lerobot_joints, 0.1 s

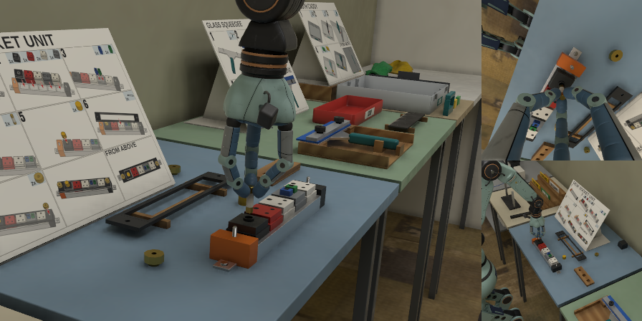R joints -4 9 126 -1 33 5, 357 26 893, 3 0 -100, 100 1 3, 5, tips 0 -10 146, 10 5 147, -9 5 146. Torso joints 220. Base. Camera 28 750 1145, 42 -87 -26, -89 -45 6
{"j1.pos": -4.0, "j2.pos": 8.7, "j3.pos": 126.3, "j4.pos": -1.4, "j5.pos": 33.1, "j6.pos": 4.6, "grip.pos": 4, "thumb_x.pos": 0.0, "thumb_y.pos": -10.1, "thumb_z.pos": 146.4, "index_x.pos": 10.1, "index_y.pos": 5.5, "index_z.pos": 146.8, "middle_x.pos": -9.0, "middle_y.pos": 5.0, "middle_z.pos": 146.2, "t1.pos": 219.7, "forward.pos": 0.0, "left.pos": 0.0, "turn_left.pos": 0.0}

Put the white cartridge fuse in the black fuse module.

{"j1.pos": -3.8, "j2.pos": 8.6, "j3.pos": 126.9, "j4.pos": -0.5, "j5.pos": 32.2, "j6.pos": 3.6, "grip.pos": 0, "thumb_x.pos": 0.0, "thumb_y.pos": -2.8, "thumb_z.pos": 142.9, "index_x.pos": 0.7, "index_y.pos": -1.4, "index_z.pos": 141.5, "middle_x.pos": -0.7, "middle_y.pos": 0.9, "middle_z.pos": 142.0, "t1.pos": 219.7, "forward.pos": 0.0, "left.pos": 0.0, "turn_left.pos": 0.0}
